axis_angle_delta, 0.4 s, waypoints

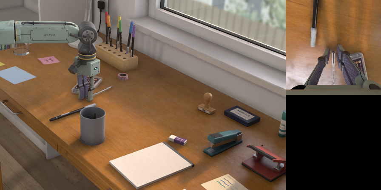R 543 504 21, 0 0 -100, -84 54 0, 21. Camera 860 -1062 838, -6 89 -45, 99 9 5

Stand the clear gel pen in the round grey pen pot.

position: 0.0 0.0 -0.4; rotation: 0.79 -0.56 0.25 0.1; gripper: 1.5
